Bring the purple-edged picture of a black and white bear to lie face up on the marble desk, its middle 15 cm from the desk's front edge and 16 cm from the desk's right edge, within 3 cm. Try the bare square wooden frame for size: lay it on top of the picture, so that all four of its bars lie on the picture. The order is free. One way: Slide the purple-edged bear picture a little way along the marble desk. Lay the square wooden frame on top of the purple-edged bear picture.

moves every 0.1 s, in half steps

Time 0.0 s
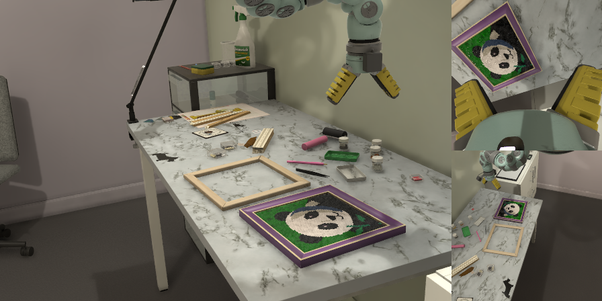C519 R567563501500600502599500511087e527507501

hold
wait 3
R500502497
R500504493499500502500
R501504488496498502500
R502506487496498502500e506500505
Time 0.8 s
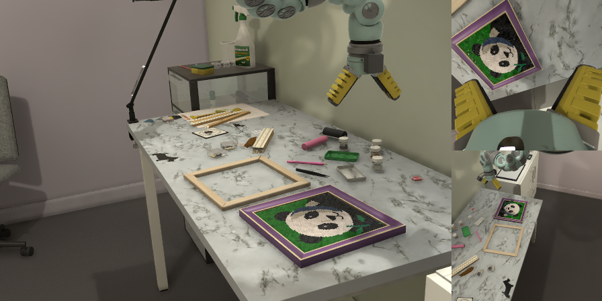C519 R567564499499600501599501511087e527508501

R502508484495498504500e507498507
R500510480495498504500e510500507
R499512477492496504500e509506504
R497514473491496506500e510508503
R497514470493496507500e515506503
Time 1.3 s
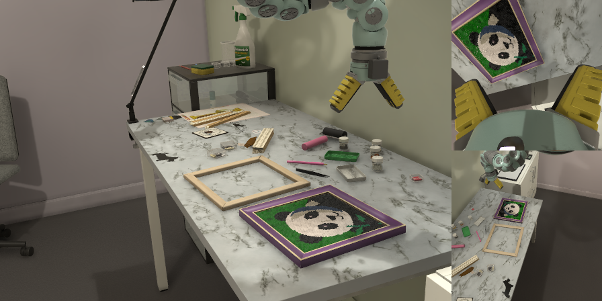C519 R567567494495600495599506514087e530509502

R496514468493494510500e516504505
R495514466493494510500e519506504
R492516467492494511500e519508504
R489518465493494513500e519506504
R486518465494494515500e522506504
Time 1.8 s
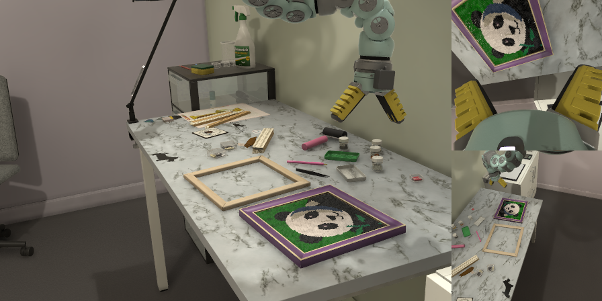C519 R565571485486598489597516518087e534510503

R483516463494494515500e520506502
R480518466495492516500e522508501
R476518465497492518500e522508501
R475518467499492519500e527508500
R474516468502492521500e528508498
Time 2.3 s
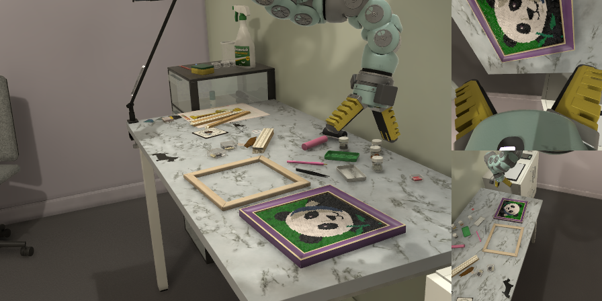C519 R559576477471595485592531524087e540512503

R470518473505492521500e530508497
R468516477508492520500e528508496
R465516480509492521500e526508494
R465516484512492521500e527510493
R465514490515492521500e529508491
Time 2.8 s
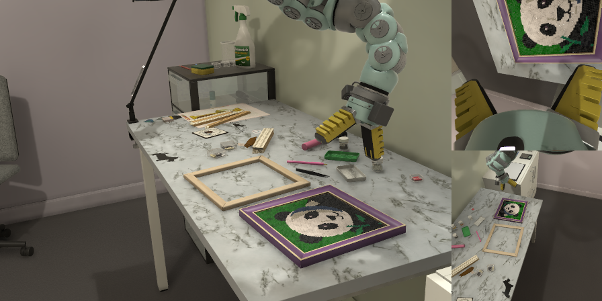C519 R552580472457590489584544533087e547515502

R465514494518492520500e529506491
R467514498519492519500e528506488
R469514502520492517500e527508487
R470512503524492515500e526508484
R474512508525492513500e528508486
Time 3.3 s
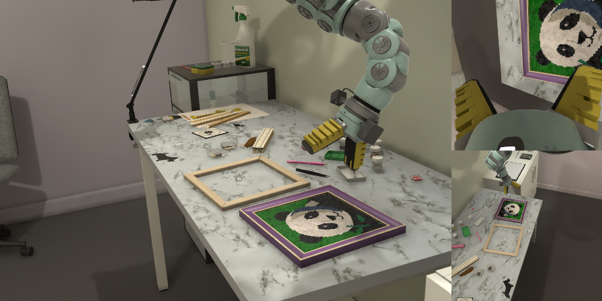C519 R543584472443582503572549548087e554517499

R476510510526494512500e526506484
R479510515526494509500e525506483
R481510516527494507500e523506482
R486508519528494506500e523504482
R489508519528496503500e521504481
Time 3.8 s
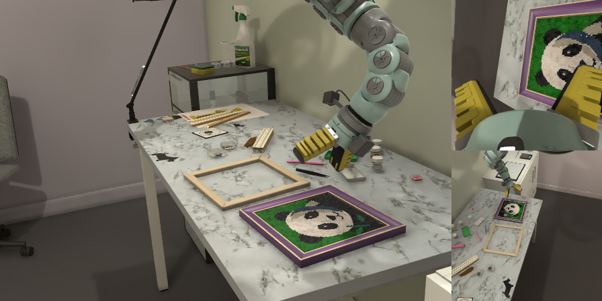C519 R539586476437576516567542561087e560518495

R492508521529496501500e520504480
R495508521528496498500e519504481
R499506519527496497500e517504480
R500506520525496496500e516504482
R503506517522496496500e513502482
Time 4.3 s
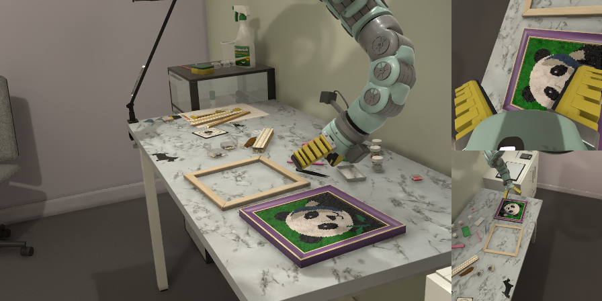C519 R538588481437571532565525572087e565519490

R504506515521498495500e510504483
R505504514519498494500e512502484
R505504514517498493500e511502485
R508504513515498493500e509500487
R507504510514498495500e507502487
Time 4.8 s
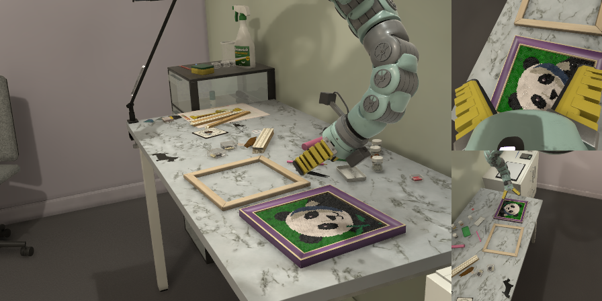C519 R539589484440568542564510576087e567520486

R507502507512500494500e507502487
R505502504509500494500e505500489
R505502504508500496500
R505502504
R502500504504500498500
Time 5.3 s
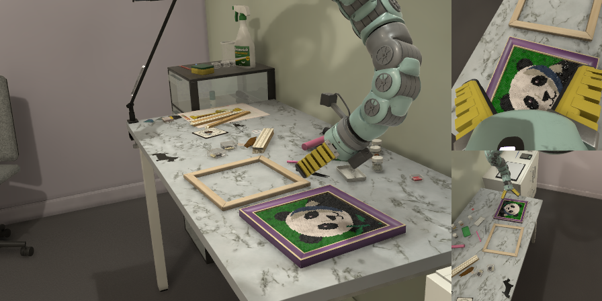C519 R541590486442567547564501577087e568520483

R500500503
hold
hold
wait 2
R500510500e504508501
R500524500e504524501
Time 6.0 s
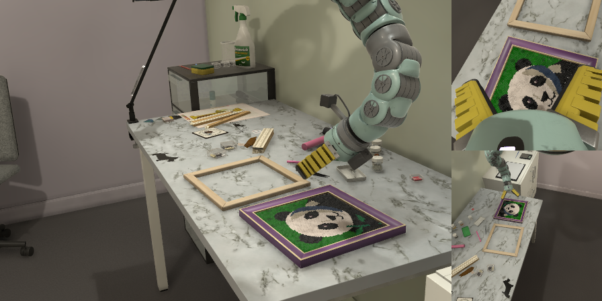C519 R541591486443567548564500577087e568521483

R500540500e502540501
R500552500e498550499
R500562500e496556495
R500558500e498554496
R500550500e500548500
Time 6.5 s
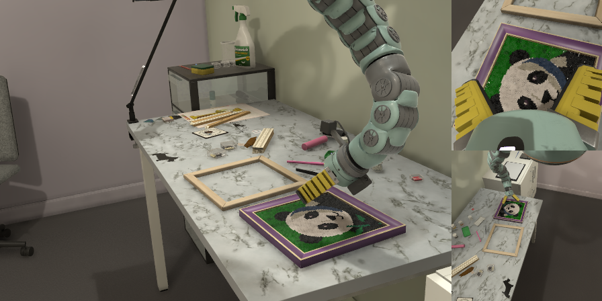C519 R541605486443567548564500577087e568534482

R500546500e500546503
R500546500e500546503
R498544499e502544504
R500532500e505536506
R500516500
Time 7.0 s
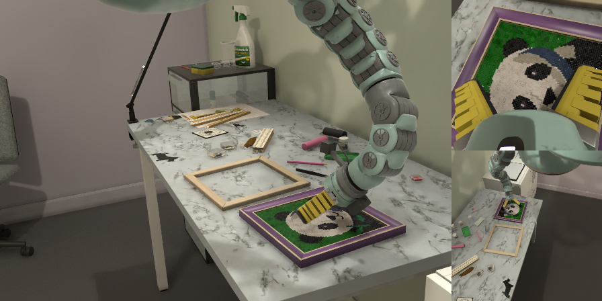C519 R540615486443567547564500577087e569545483

hold
hold
hold
R500502500
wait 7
R500504500
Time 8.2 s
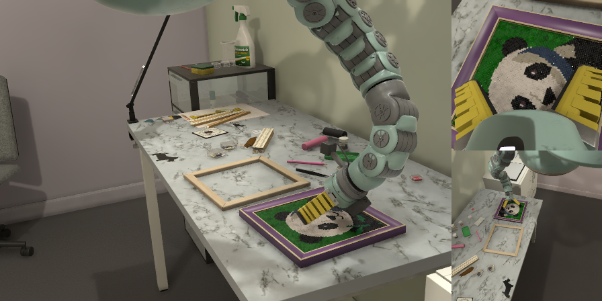C519 R541615486443567548564500577087e569545483

R500510500500498500500
R500516500
R500516500
R498512499
R500508497
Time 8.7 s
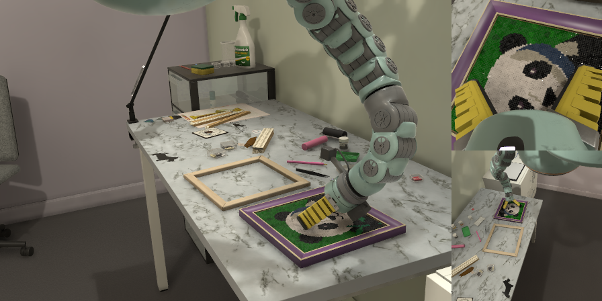C519 R541618486442567547563500578087e567548482

R501506498498500499500
R501506498
R497506498
R488506489
R479504478
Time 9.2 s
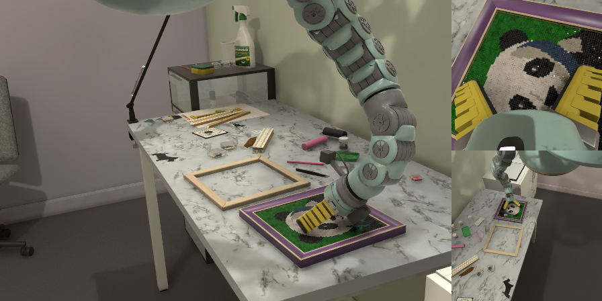C519 R540619485442567546563500578087e566549481

R470504466500502500500
R462504457
R453506449500502500500
R451506445500502500500
R453504446
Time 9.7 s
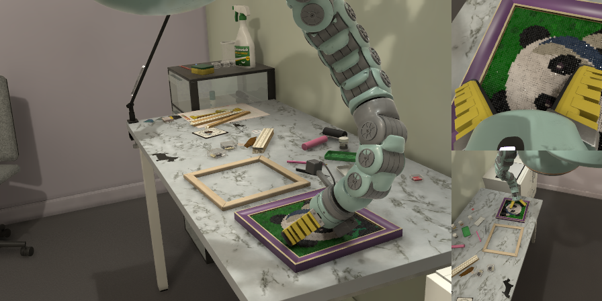C519 R530620474443567548564499577087e561552472

R463504459
R474504471
R482506480
hold
hold
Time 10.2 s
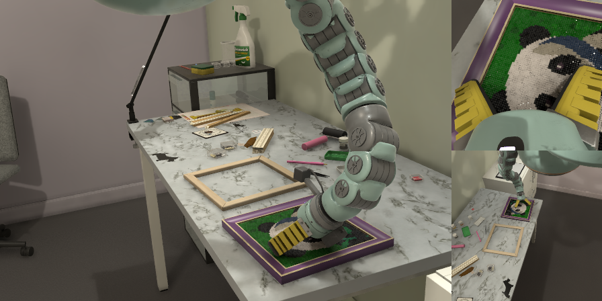C519 R525620468444567548564499576087e557553467

R498506499
hold
hold
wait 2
R498504499
R493504493
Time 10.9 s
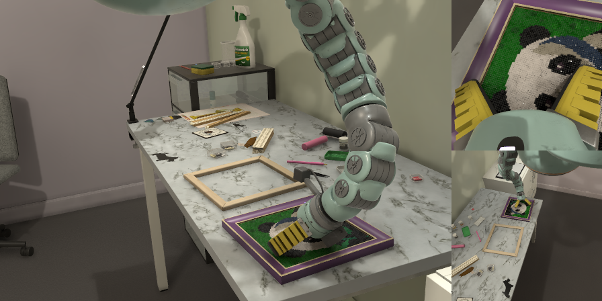C519 R525620468444567548564499576087e557553467

R485504487
R475506477
R470504470
R473504473
R478504479
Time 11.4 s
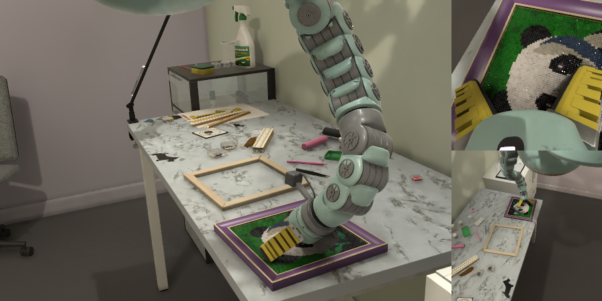C519 R519620462444567548565499576087e553554463

R487504488499500502500
hold
hold
hold
hold
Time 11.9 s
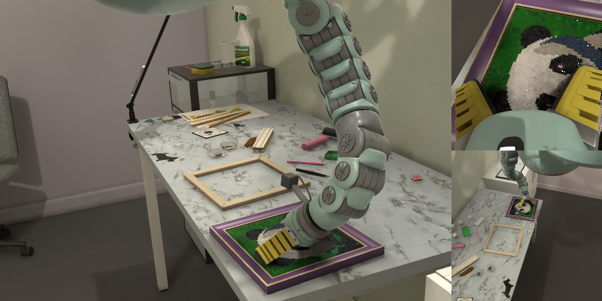C519 R518620461444567548565499576087e552554461

hold
R506490509
R512476521497498500496
R517462545500490500497
R514460562500482500492
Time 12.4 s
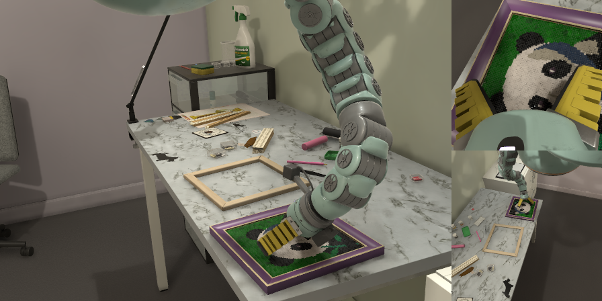C519 R520616464443568546563500578086e556552469

R508472575501472498500
R498488575501466498491e521476604
R496500571500462497500e512478600
R497502569500460497492e506476598
R497502569500460497500e497472596
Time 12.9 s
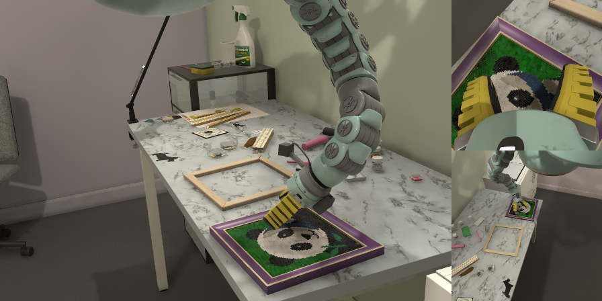C519 R520613480435569530541499591074e560546494

R497500569500460497493e493472591
R497500569498462496500e490470589
R497502569498462496493
R496502566498462496500
R495500568500460497492
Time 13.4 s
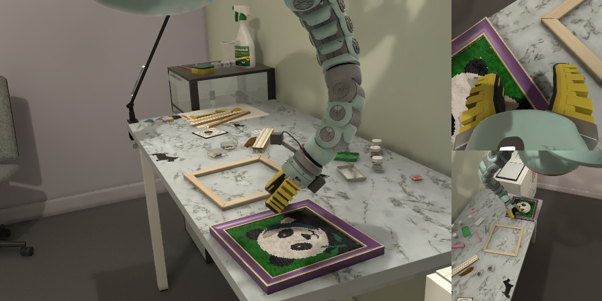C519 R519613499430572504505499600060e557539516

R497500569500460497500
R498502570501462496492
R496502566499462494500
R496502566499462494493
R496504566500464497500
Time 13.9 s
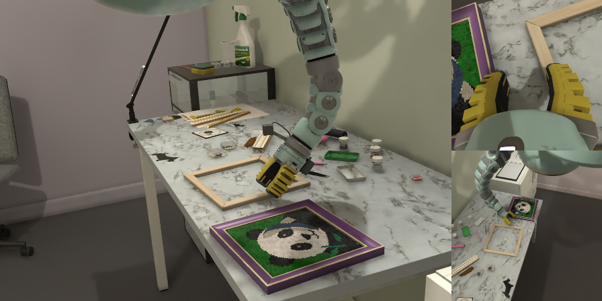C519 R518613517436574481471500596046e549534532

R497508559500468497500
R499522536500480497500
R499530514
R501524496
R501510498
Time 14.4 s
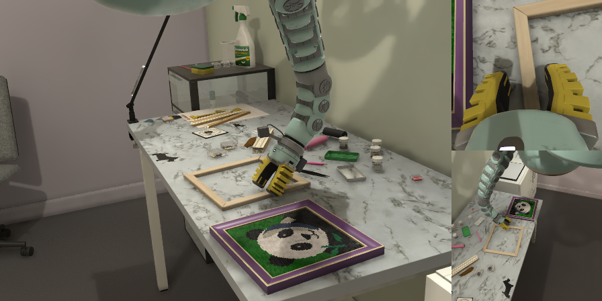C519 R517618525441575470456501590045e543539532

hold
R502500501500500500500
hold
hold
R499502502
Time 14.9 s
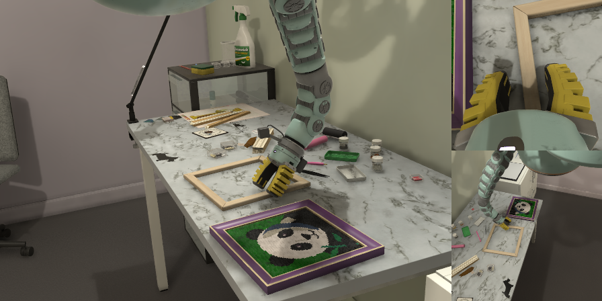C519 R517618525440575470456501590045e543539531

R498508503
R496510502
R496512502
R498512503
R499514502
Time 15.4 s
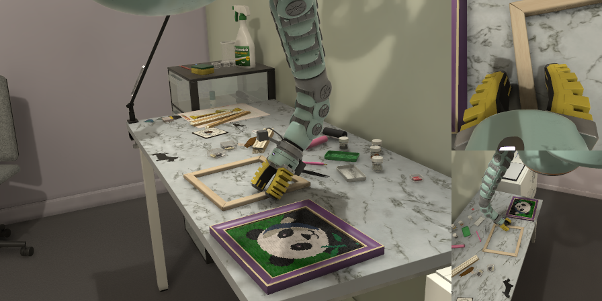C519 R517620526441575470456501590045e543542528

R498512499
R500500500
hold
hold
hold
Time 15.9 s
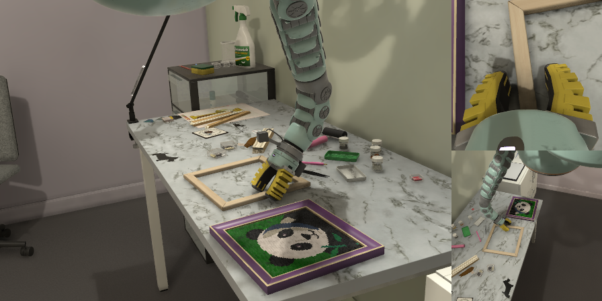C519 R517620526440575471456500590046e543543528

hold
hold
R500500497500500500469
hold
hold
hold
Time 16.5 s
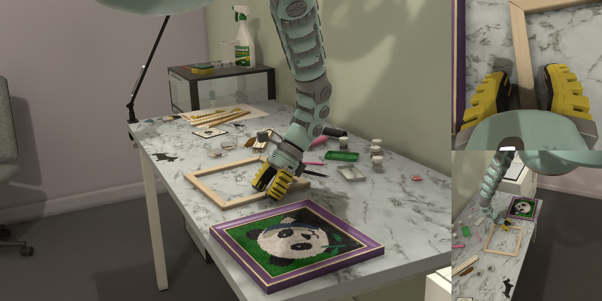C519 R517620526440575471456500590042e543543528

hold
hold
hold
hold
hold
hold
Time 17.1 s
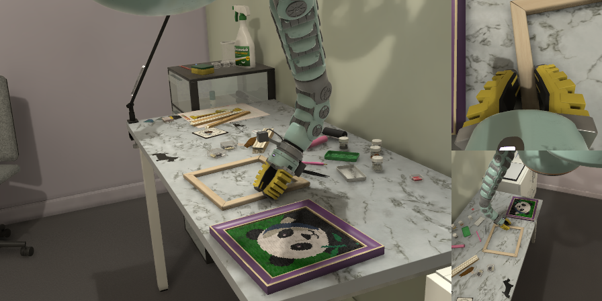C519 R517620526440575471456500590021e543543528

R500502500500500500494
hold
hold
hold
hold
hold
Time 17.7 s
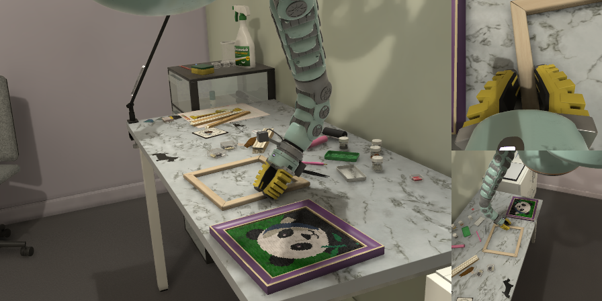C519 R517620526440575470456501590020e543543528

R500490500495500496500
R500478500489500495500
R498466489486500492500
R500464466483500493500
R500472436486500495500
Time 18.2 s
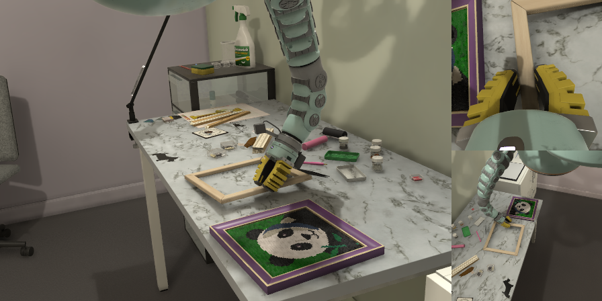C519 R517614521444574463457512590020e540536534

R503486414
R507496401498502499500e523498482
R507498399
R507498401
R506498403500500500500
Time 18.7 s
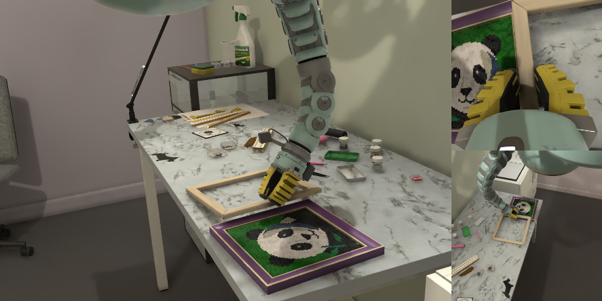C519 R518613497444574463459513590020e545535530

R508498404499502502500
R511500407
R515500405502500501500e533522445
R523498408504500501500
R529498415
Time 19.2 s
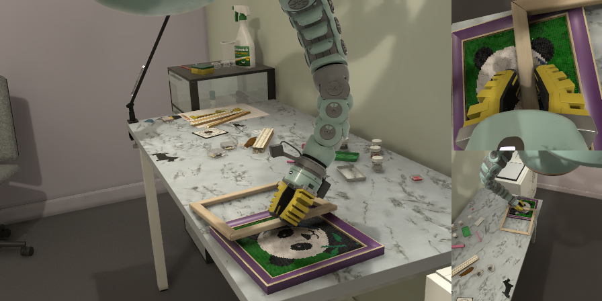C519 R522613476443574465460512591020e552540517

R533498417505500504500
R533500420505500504500
R534502423506500502500
R531504426506500502500
R531506431506500502500e525516434
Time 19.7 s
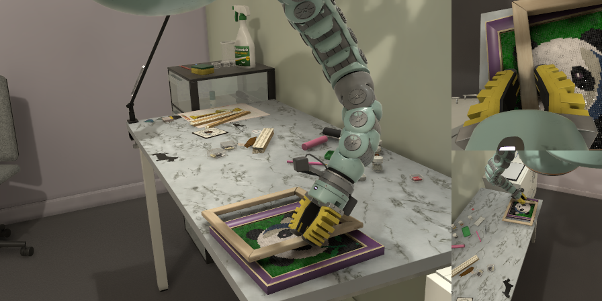C519 R530614454441575469459506591020e558545500

R528506441506500502500e523512440
R522504452e516510450
R517504463503500502500
R514506471
R507508483503500500500
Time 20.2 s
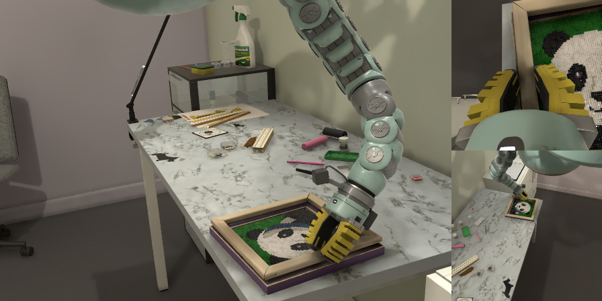C519 R535615444440574471459503591020e562547488

R501508496504500501500
R498506499
hold
hold
hold
R501496498500498500500
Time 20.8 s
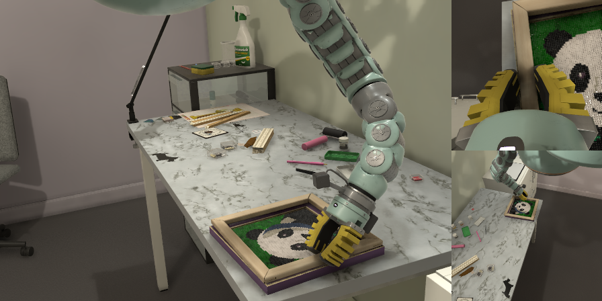C519 R535616443440575472459501591020e562548486

R501494498500496500500
R501498498
R500504497
R500504497500498500507
hold
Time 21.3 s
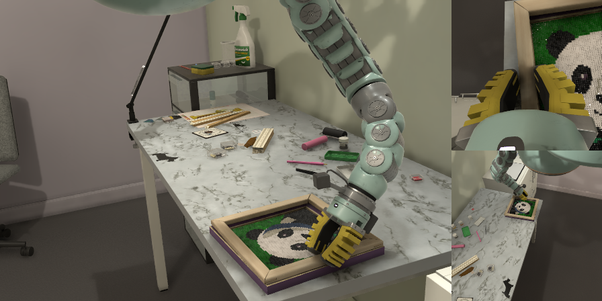C519 R535616443440575471457501590020e562548486

hold
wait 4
R500500500500500500524
hold
hold
hold
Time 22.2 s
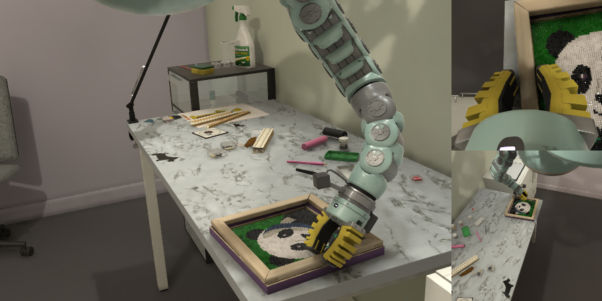C519 R536616443440575471457501590031e562548487

hold
hold
hold
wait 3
R500490500500500500504
R500474500
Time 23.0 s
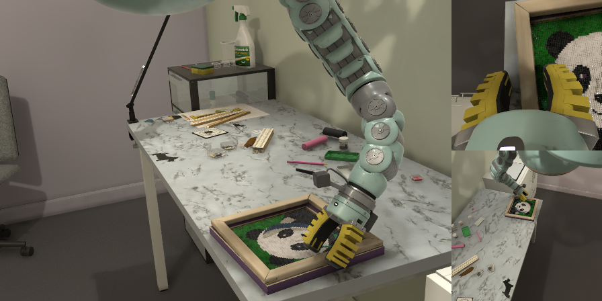C519 R536616443440575471457501590043e562548487

R502452504500500500519
R501428508e524448528
R500418517500500500534e525436530
R499420519e517432527
R496430519500500503524e497444528
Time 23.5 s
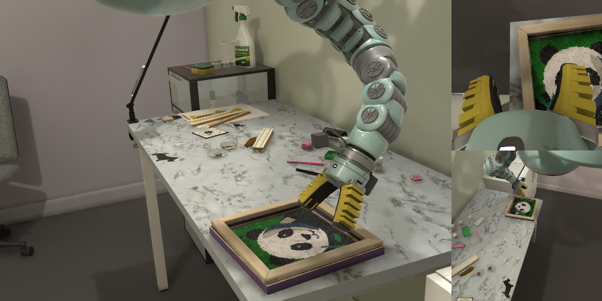C519 R536597446441575471457501590075e567535493

R497444515e473468530
R499458512e463490527
R504478505e474502516
hold
R502500501500500500500
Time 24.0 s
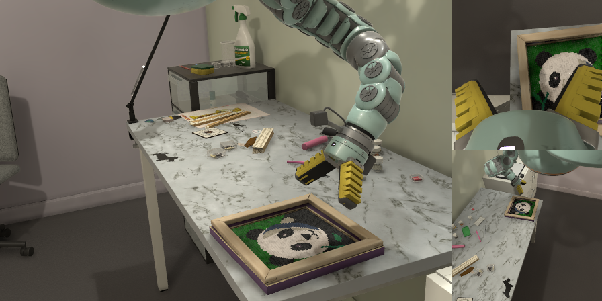C519 R535590447440575471457501590087e561531498

hold
R500500500
hold
hold
hold
